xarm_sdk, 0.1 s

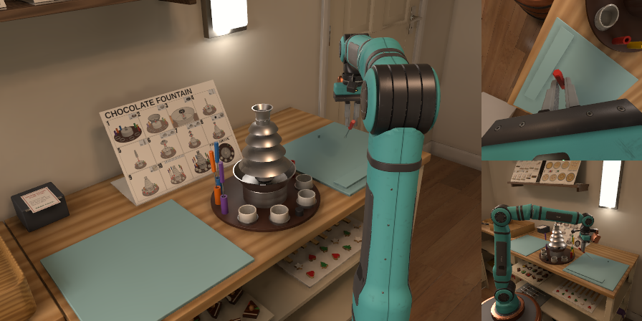R 369 -503 181, -4 6 -100, 83 56 0, 12. Camera -136 676 729, 56 -69 -47, -79 -61 -5
arm.set_servo_cartesian([369.2, -503.0, 180.8, -179.9, -4.3, 123.7])
arm.set_gripper_position(96)

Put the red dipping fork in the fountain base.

arm.set_servo_cartesian([385.0, -486.2, 192.3, -180.2, -12.5, 116.1])
arm.set_gripper_position(50)
